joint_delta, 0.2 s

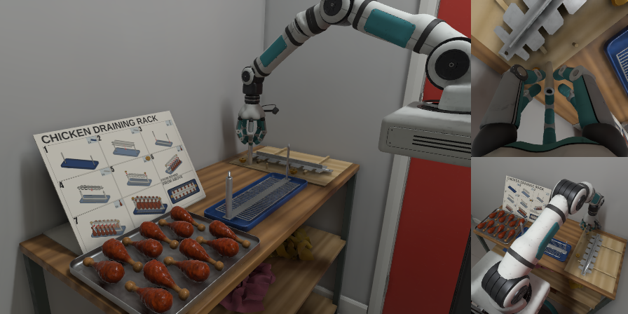R joints 9 59 69 0 52 -96, 720 -110 892, 0 0 -100, 6 100 0, 33, tips 0 -24 146, 23 -8 146, 15 20 146, -14 20 147, -23 -7 146. Torso joints 745. Base. Camera -10 964 1234, 57 -76 -30, -80 -60 2

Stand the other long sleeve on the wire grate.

R500500500500500500494t500504500i497501500m497498500r503496500l503501500 B500500500
